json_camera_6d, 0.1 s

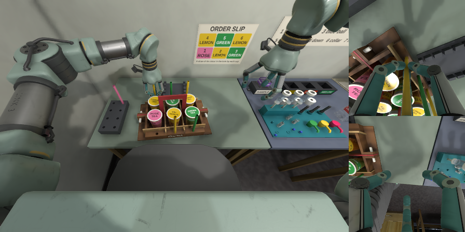R 318 -106 443, 0 58 81, 91 33 -24, 77, tips 0 -47 147, 40 23 147, -40 23 147. L -100 -117 604, 0 58 81, -10 -81 58, 7, tips 0 12 146, 11 -6 146, -9 -5 146. Base. Head 0 54. Camera 512, 0 -58 -81
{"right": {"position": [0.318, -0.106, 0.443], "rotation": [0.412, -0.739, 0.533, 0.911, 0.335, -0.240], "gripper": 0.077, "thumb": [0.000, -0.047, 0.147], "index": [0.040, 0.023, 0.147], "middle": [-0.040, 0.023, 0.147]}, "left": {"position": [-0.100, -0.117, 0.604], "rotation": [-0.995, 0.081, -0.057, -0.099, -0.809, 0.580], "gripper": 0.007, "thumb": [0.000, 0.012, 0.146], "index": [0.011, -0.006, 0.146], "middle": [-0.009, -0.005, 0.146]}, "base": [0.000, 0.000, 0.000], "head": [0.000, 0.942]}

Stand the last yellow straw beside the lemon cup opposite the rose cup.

{"right": {"position": [0.318, -0.106, 0.443], "rotation": [0.412, -0.739, 0.533, 0.911, 0.335, -0.240], "gripper": 0.077, "thumb": [0.000, -0.046, 0.147], "index": [0.040, 0.023, 0.147], "middle": [-0.040, 0.023, 0.147]}, "left": {"position": [-0.100, -0.114, 0.608], "rotation": [-0.995, 0.081, -0.057, -0.099, -0.809, 0.579], "gripper": 0.000, "thumb": [0.000, 0.010, 0.145], "index": [0.008, -0.004, 0.144], "middle": [-0.006, -0.004, 0.145]}, "base": [0.000, 0.000, 0.000], "head": [0.000, 0.942]}
